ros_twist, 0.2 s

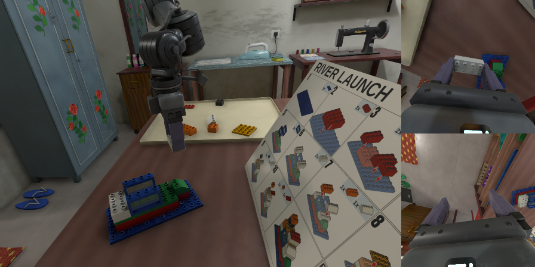R 280 -146 212, 0 0 -100, 0 100 0, 94. L 326 261 101, 0 0 -100, 100 -2 0, 62. Base. Camera 809 172 351, -85 28 -45, 35 93 -9

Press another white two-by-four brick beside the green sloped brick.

right_twist: {linear: {x: 0.000, y: 0.000, z: 0.000}, angular: {x: 0.00, y: 0.00, z: 0.00}}
right_gripper: {position: 0.094}
left_twist: {linear: {x: 0.201, y: -0.110, z: 0.021}, angular: {x: 0.00, y: 0.01, z: 0.24}}
left_gripper: {position: 0.051}
cmd_vel: {linear: {x: 0.000, y: 0.000}, angular: {z: 0.00}}
